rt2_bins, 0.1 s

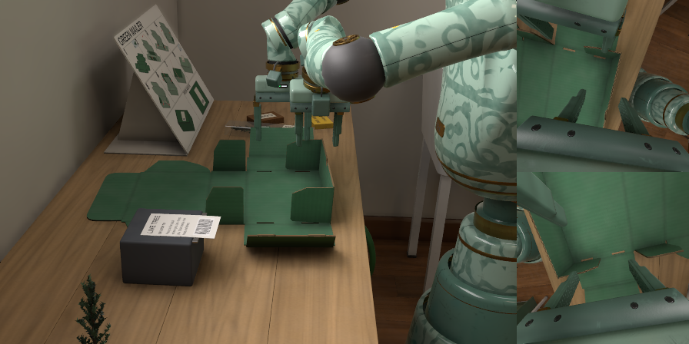R 442 -136 884, -2 8 -100, 100 0 -2, 89. L 376 -43 908, -1 -22 -98, -100 0 1, 60. Base. Camera 483 1293 1391, 1 -92 -38, -100 -1 0

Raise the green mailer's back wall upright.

0 128 128 128 128 128 128 47 125 127 117 128 128 128 123 128 128 128
